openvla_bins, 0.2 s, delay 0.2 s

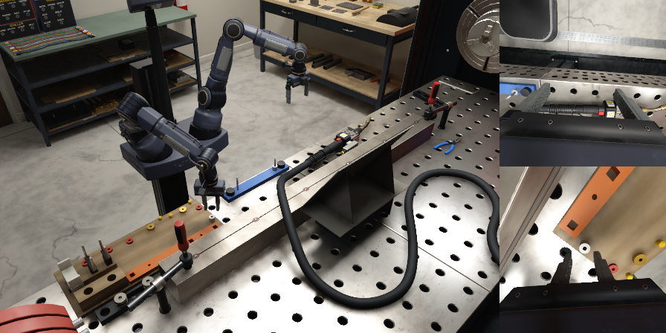R -147 157 1568, 3 81 59, -100 -3 9, 36. L 232 -336 1958, 2 81 59, 77 -39 50, 110. Base. Camera 1988, -2 -81 -59

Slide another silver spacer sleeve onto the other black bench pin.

127 133 132 128 128 128 84 128 128 128 128 128 128 255 128 128 128
